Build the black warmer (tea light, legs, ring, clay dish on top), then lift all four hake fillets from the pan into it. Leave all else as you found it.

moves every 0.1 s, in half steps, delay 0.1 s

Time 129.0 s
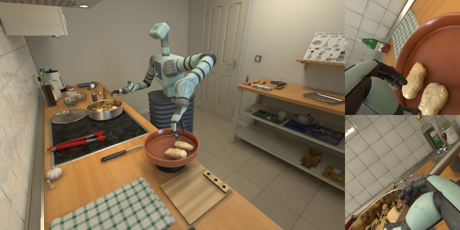C526 R382610574501510401400500499046t513510604i518569605m503569605e431616685 L508596405525595484555500583044t512489605i518433606m503433606e551531487

L410478549500530500500
L402490551500532500500e489504490
L402494551500534500500e487506486
L404494552502534501500e480504481
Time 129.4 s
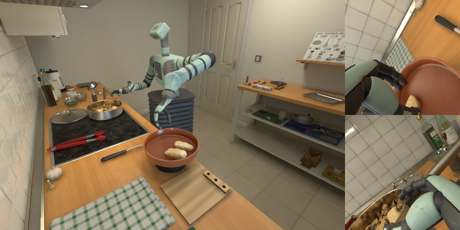C526 R382610574501510401400500499046t513510604i518569605m503569605e431616685 L488592415521595478572500569043t512488605i518433606m503433606e550530487

L404494552502532501500e473500477
L403494554499532502500
L405494555499534502500
L407492556502534501500
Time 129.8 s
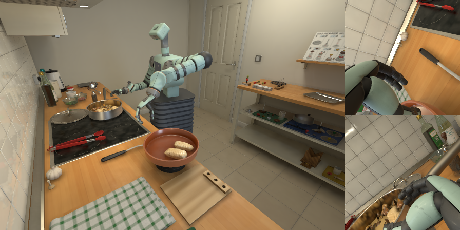C526 R382610574501510401400500499046t513510604i518569605m503569605e431616685 L467591425515595474587500549043t512488605i518433606m503433606e544530482

L407494558502534501500
L408496561502534501500
L413496566502534501500
L416496567499534502500
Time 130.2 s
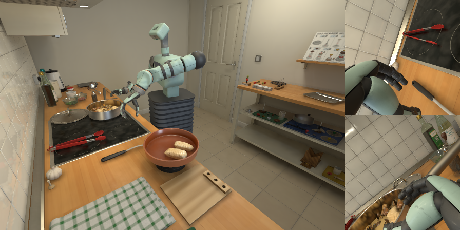C526 R382610574501510401400500499046t513510604i518569605m503569605e431616685 L446591438508596472597499525043t512488605i518433606m503433606e534530476

L419496571499534502500
L420496574500534500500
L422498575502534501500
L422498577501534503500
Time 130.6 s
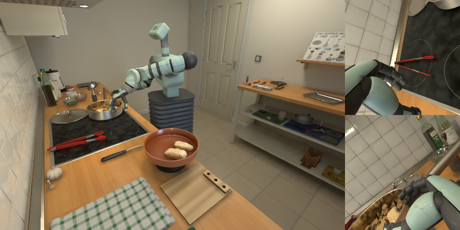C526 R382610574501510401400500499046t513510604i518569605m503569605e431616686 L427591453501596470600499499043t512488605i518433606m503433606e522530471

L426498579499534502500e432494488
L429498583500534500500e429492491
L430498584502534501500e427494494
L432502584502534501500
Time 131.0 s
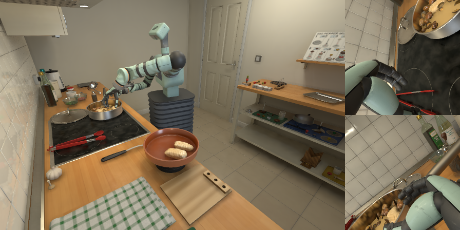C526 R382610574501510401400500499046t513510604i518569605m503569605e431616686 L410591470493596472596499473043t512488605i518433606m503433606e508529468

L434502585500534500500
L436500586499534502500
L437500589501532503500
L438502590502532501500
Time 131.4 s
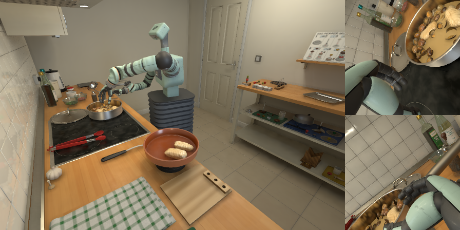C526 R382610574501510401400500499046t513510604i518569605m503569605e431616685 L395592489486596474586499450043t512488605i518433606m503433606e491529469

L440500591502534501500e418506521
L442500592499534502500
L442500592499532502500
L445502591502532501500
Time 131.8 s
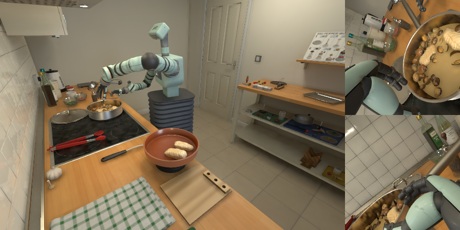C526 R382610574501510401400500499046t513510604i518569605m503569605e431616686 L381593509480596479571499430043t512488605i518433606m503433606e473531473

L445502591502532501500
L446502589501532503500
L453502579501530503500
L463500564499522502500e445520542
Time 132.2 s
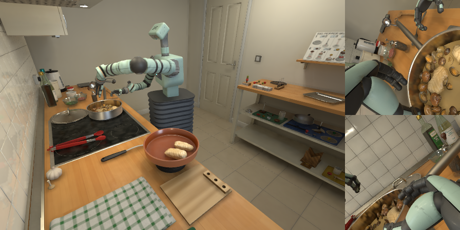C526 R382610574501510401400500499046t513510604i518569605m503569605e431616686 L369594529475596485552500414043t512488605i518433606m503433606e455537481

L476500542500514500500e464510531
L493498519
hold
L504496497
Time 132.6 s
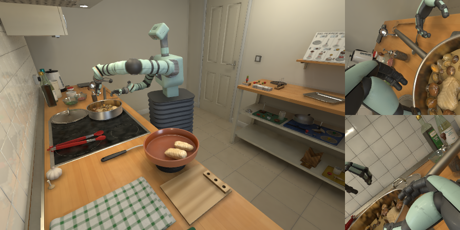C526 R382610574501510401400500499046t513510604i518569605m503569605e431616686 L364595537475596487544500410043t512488605i518433606m503433606e447539488

hold
L502510501499502502500t500501500i500499500m500499500
L502532505
L500556509502502501500
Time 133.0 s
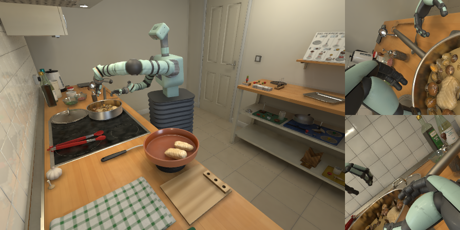C526 R382610574501510401400500499046t513510604i518569605m503569605e431616686 L364597536474596487543500410043t512489605i518433606m503433606e447540487

L500574509502504501500
L501580507499504502500
L502574505
L503562504e493536510
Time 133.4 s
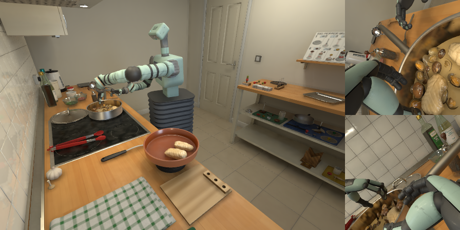C526 R382610574501510401400500499046t513510604i518569605m503569605e431616686 L363613538473596488541500409044t512489605i518432606m503432606e445550489

L504552502e493530510
L504536502
L502516501
hold
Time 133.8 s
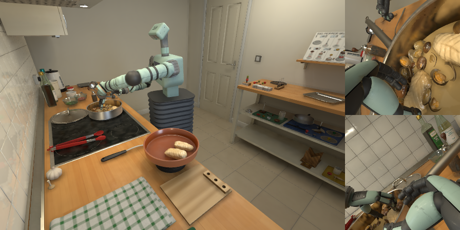C526 R382610574501510401400500499046t513510604i518569605m503569605e431616686 L363624539473595488541500409044t512489605i518432606m503432606e444557490

L503496499
hold
hold
hold
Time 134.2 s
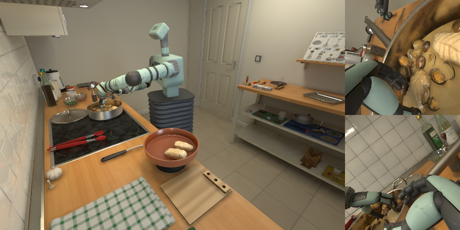C526 R382610574501510401400500499046t513510604i518569605m503569605e431616686 L363624538473595488541500409044t512489605i518432606m503432606e444557490

L503496499
hold
L504498500
hold
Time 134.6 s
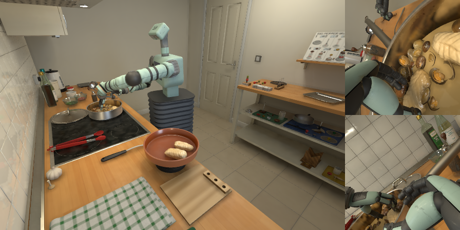C526 R382610574501510401400500499046t513510604i518569605m503569605e431616686 L363624538473595488541500409044t512489605i518432606m503432606e444557490

hold
Lt500502500i500498500m500498500
L502500501t500504500i500496500m500496500
L501504503
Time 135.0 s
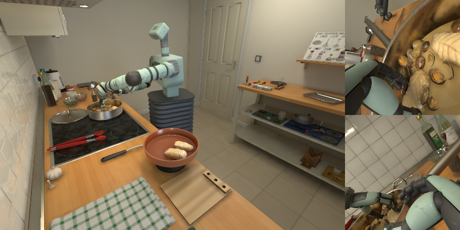C526 R382610574501510401400500499046t513510604i518569605m503569605e431616686 L364624538473595488541500409046t512490605i518431606m503431606e444557490

L500506504
L502506505
L503506504
L503506504501500498500
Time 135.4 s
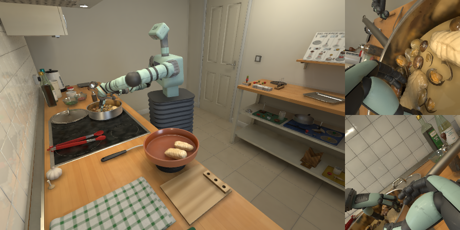C526 R382610574501510401400500499046t513510604i518569605m503569605e431616686 L363626539473595488541500409052t512493605i518429606m503428606e444558491

L501506503m501500500
L501506503
L502506501
L502508501i500500499
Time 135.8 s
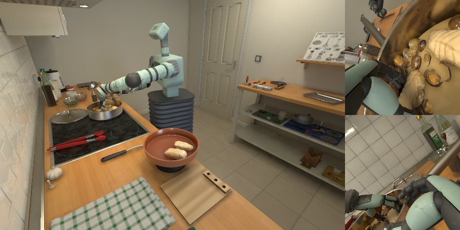C526 R382610574501510401400500499046t513510604i518569605m503569605e431616686 L363628539474596488541500409052t512493605i518429606m504428606e443560491

L502508501i500500499
L503508499
hold
hold
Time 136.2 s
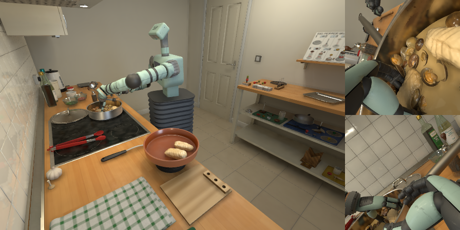C526 R382610574501510401400500499046t513510604i518569605m503569605e431616686 L363629540473596489541501409053t512493605i517428605m504428606e443561492

hold
Lt501496500i501506501m500505500
Lt501491500i501512501m500511500
Lt500489500i500513501m500512500
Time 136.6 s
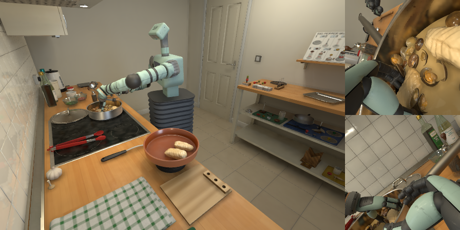C526 R382610574501510401400500499046t513510604i518569605m503569605e431616686 L363629540473596489541501409051t512492605i517428605m504429606e443561492

Lt500489499i500509500m500513499
Lt500493500i500497500m500512500
L503502499t501496499i500505499m500503499
Lt501494499i500508499m500502498
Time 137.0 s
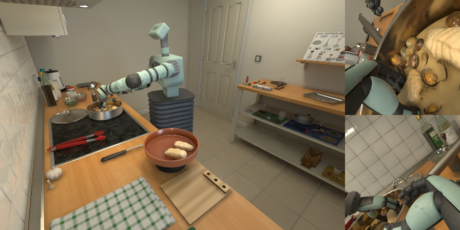C526 R382610574501510401400500499046t513510604i518569605m503569605e431616686 L363629540473596489541501409037t512487605i517433606m504441607e443561492

hold
L503494499m500503499
L503482499
L503472499
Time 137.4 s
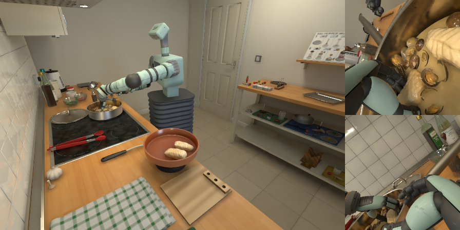C526 R382610574501510401400500499046t513510604i518569605m503569605e431616686 L363628540473596488541500409035t513487605i517438605m504441605e443561492

L503466499
L504462502t500493499m500503499
L504454502i500503500
L502440501t500497500i500503500m500502500e502462496
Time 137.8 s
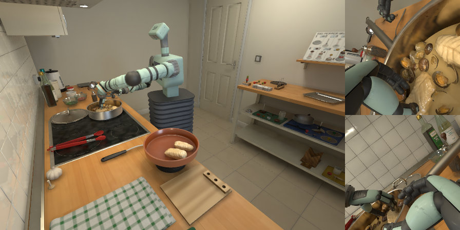C526 R382610574501510401400500499046t513510604i518569605m503569605e431616686 L363621540473596488541500409025t513481604i517442605m504444605e444557491

L502438501t499498501m500503501e505460496
L502462501t499497501i501504501m500504501
Lt500496500m500504500
L503496499t500495500i500504500
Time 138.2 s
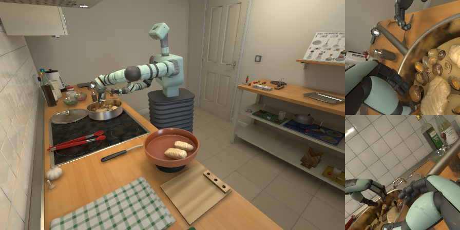C526 R382610574501510401400500499046t513510604i518569605m503569605e431616686 L363612540473596488541500409020t513478605i517445605m504447606e444550490

Lt500498499
Lt500495499i500504499m500502500
Lt500498499i500501499m500500499
L502496501t500506500i500492500m500492500
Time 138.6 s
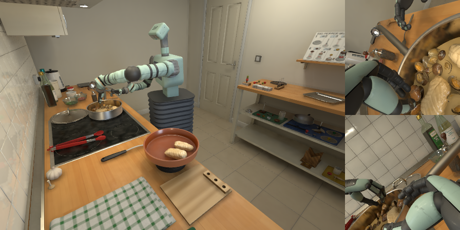C526 R382610574501510401400500499046t513510604i518569605m503569605e431616686 L363612540474596488541500409011t513473604i518450605m504450605e444550490

L502494501t500515501i500484501m500484501
Lt500516501i500483501m500484501
L503502499501496498500
L503514499502492496500
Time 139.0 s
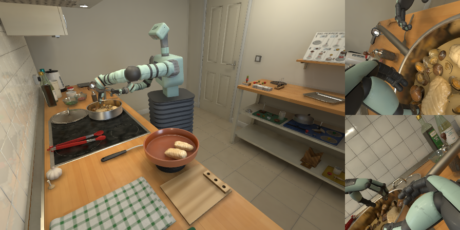C526 R382610574501510401400500499046t513510604i518569605m503569605e431616686 L363612540474596488541500409040t513486605i518434606m504434606e444550490

L504524500502490496500
L504526500502488496500
L504526500503488495500
L504526500503488495500
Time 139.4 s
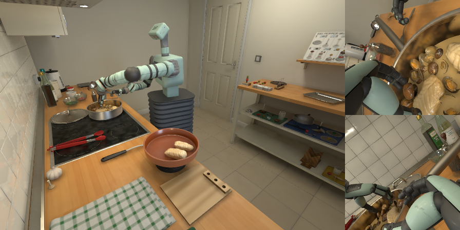C526 R382610574501510401400500499046t513510604i518569605m503569605e431616686 L364617539478597488549500413045t513490605i518432606m504432606e444551490

L503526499502488496500
L503524499502488496500
L503516499504492497500
L503506499501496498500
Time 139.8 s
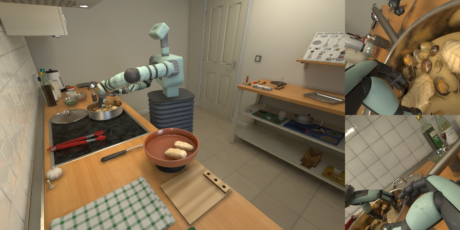C526 R382610574501510401400500499046t513510604i518569605m503569605e431616686 L364623539482598488556500417045t513490605i518432606m504432606e443553492

hold
L504496502
hold
Li500501500
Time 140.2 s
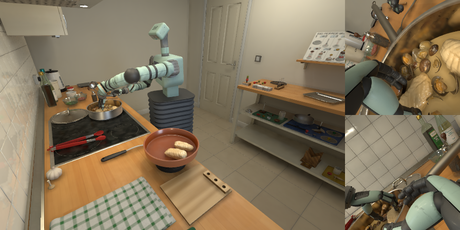C526 R382610574501510401400500499046t513510604i518569605m503569605e431616686 L364624539483598488557500418045t513490605i518432606m504432606e442553492

L502500501t500502500i500499500m500498500
L502504501
L502508501t500501500
L502508501
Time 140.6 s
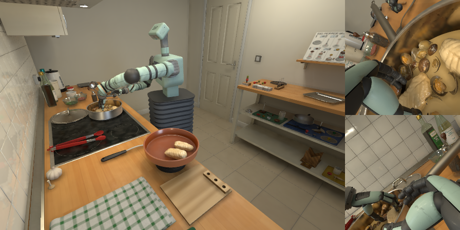C526 R382610574501510401400500499046t513510604i518569605m503569605e431616686 L364625539483598488557500418048t513491605i518431606m504430606e442554492

L502508501
L502508501
L502508501
L502508501
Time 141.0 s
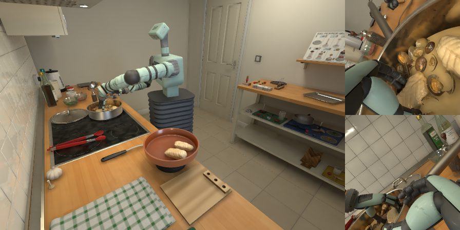C526 R382610574501510401400500499046t513510604i518569605m503569605e431616686 L364628539483598488557500418048t513491605i518431606m504430606e442556492

L502508501
L502508501
L504506500
hold
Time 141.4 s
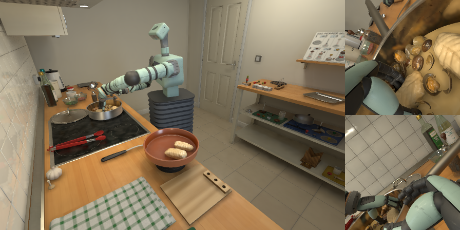C526 R382610574501510401400500499046t513510604i518569605m503569605e431616686 L364630540483598488557500418048t513491605i518430606m504430606e442557493

L503498499
hold
hold
Lt500495500i500504500m500506500
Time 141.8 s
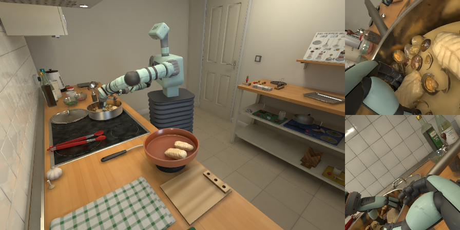C526 R382610574501510401400500499046t513510604i518569605m503569605e431616686 L364630540483598488557500418049t513491605i518430606m504430606e442558493

Lt500489500i500510500m500511500
Lt500488500i500511500m500513500
Lt500489500i500512500m500513500
Lt500501499i500514499m500507499
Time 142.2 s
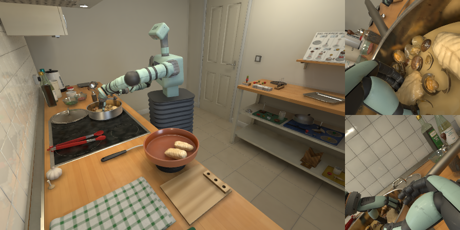C526 R382610574501510401400500499046t513510604i518569605m503569605e431616686 L364630540483598488557500418035t513485605i518436606m504439606e442558493

Li500509499m500503498
Lt500500499i500509499
Lt501491500i500505499m500503499
Lt501488499i500506498m500504499
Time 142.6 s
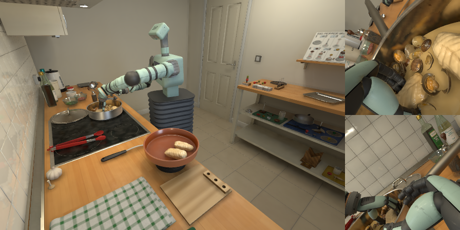C526 R382610574501510401400500499046t513510604i518569605m503569605e431616686 L364630540483598488557500418036t512491604i518442606m504442605e442558493

hold
L503492499
L502480501e500484500
L502468501t500493499i500504499e501476498
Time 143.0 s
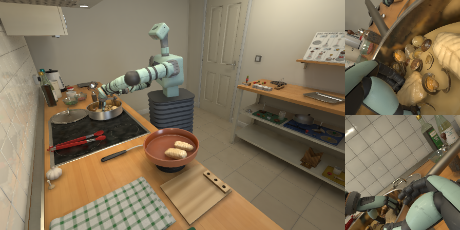C526 R382610574501510401400500499046t513510604i518569605m503569605e431616686 L364629539483598488557500418031t513487605i518444605m504444605e442557493

L504464502t500494499i500503499
L504458502
L502450501
L502438501
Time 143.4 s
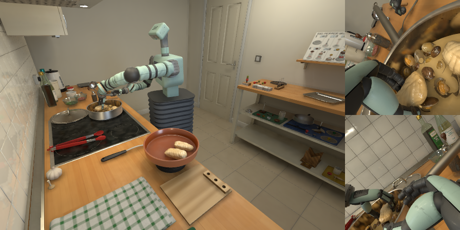C526 R382610574501510401400500499046t513510604i518569605m503569605e431616686 L364622540483598488557500418031t513487604i518443605m504444605e442552492

L503422499
L504410500t500493499i499504499e510452494
L504406502t500492499i499505499e511450497
L504414502e510458498
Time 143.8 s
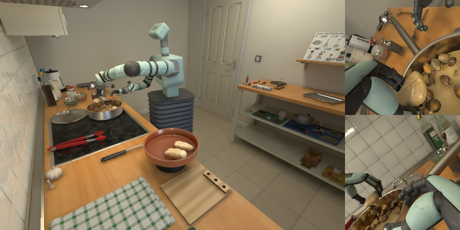C526 R382610574501510401400500499046t513510604i518569605m503569605e431616686 L364605540483598488557500418031t513487604i518443605m504444605e444543490

L503432499e506468501
L502454501e504480502
L502476501e502492501
hold
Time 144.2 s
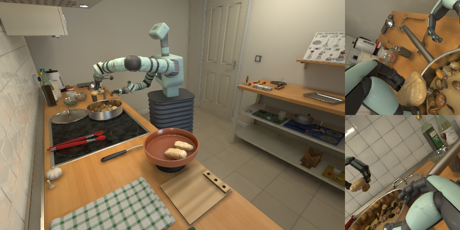C526 R382610574501510401400500499046t513510604i518569605m503569605e431616686 L364592540483598488557500418031t512487604i517444605m504444605e446535490

hold
hold
hold
hold
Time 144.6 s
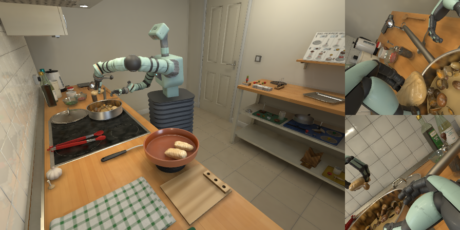C526 R382610574501510401400500499046t513510604i518569605m503569605e431616686 L364592540483598488557500418031t512487604i517444605m504444605e446535490

L503498499
L503500499
hold
hold
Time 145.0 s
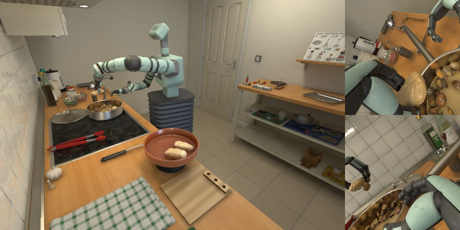C526 R382610574501510401400500499046t513510604i518569605m503569605e431616686 L364592539483598488557500418031t512487604i517444605m504444605e446535490

L504496502
hold
hold
hold
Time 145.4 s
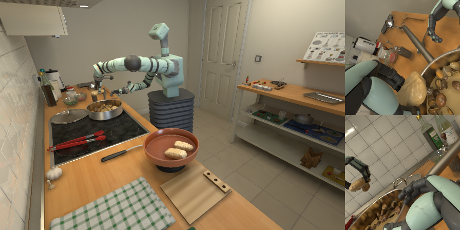C526 R382610574501510401400500499046t513510604i518569605m503569605e431616686 L364592540483598488557500418030t512487604i517444605m504444605e446535490

hold
hold
hold
hold
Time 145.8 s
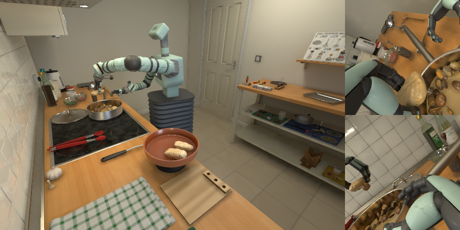C526 R382610574501510401400500499046t513510604i518569605m503569605e431616686 L364592540483598488557500418030t512487604i517444605m504444605e446535490

hold
hold
hold
hold
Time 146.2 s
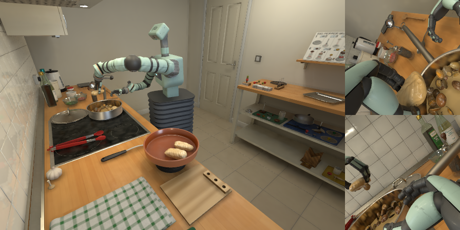C526 R382610574501510401400500499046t513510604i518569605m503569605e431616686 L364592540483598488557500418030t512487604i517444605m504444605e446535490

hold
hold
hold
hold
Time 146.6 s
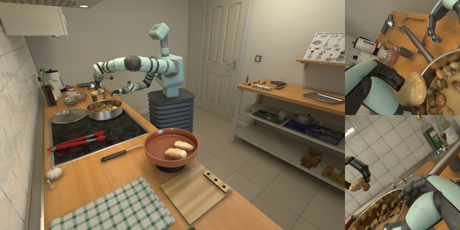C526 R382610574501510401400500499046t513510604i518569605m503569605e431616686 L364592540483598488557500418030t512487604i517444605m504444605e446535490

hold
hold
hold
hold
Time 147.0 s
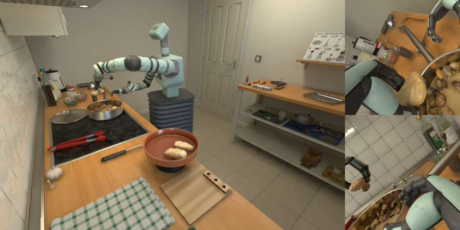C526 R382610574501510401400500499046t513510604i518569605m503569605e431616686 L364592540483598488557500418030t512487604i517444605m504444605e446535490

hold
hold
hold
hold
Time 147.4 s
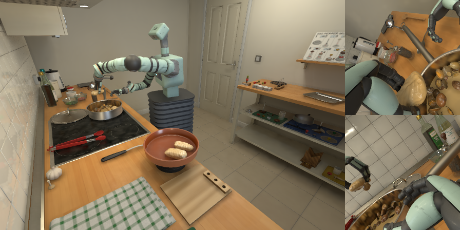C526 R382610574501510401400500499046t513510604i518569605m503569605e431616686 L364592540483598488557500418030t512487604i517444605m504444605e446535490

hold
hold
hold
hold
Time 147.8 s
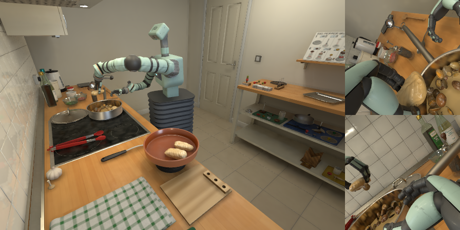C526 R382610574501510401400500499046t513510604i518569605m503569605e431616686 L364592540483598488557500418030t512487604i517444605m504444605e446535490

hold
hold
hold
hold
